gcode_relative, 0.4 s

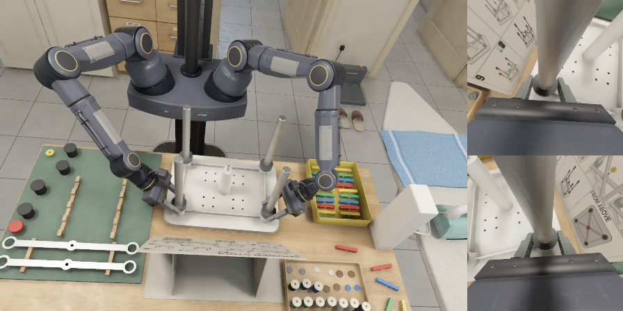R 544 5 81, 13 69 -71, 98 -18 0, 49. L 553 305 81, 17 -69 -70, -97 -25 1, 49. Base. Camera 1086 64 1061, -61 10 -79, 0 99 13

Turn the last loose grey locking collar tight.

T1 G91 G1 X-0.7 Y-1.4 Z-0.3 A0.2 B-0.1 C-23.8 S60.0
T2 G91 G1 X0.0 Y1.0 Z0.1 A0.0 B-0.2 C-24.3 S60.2
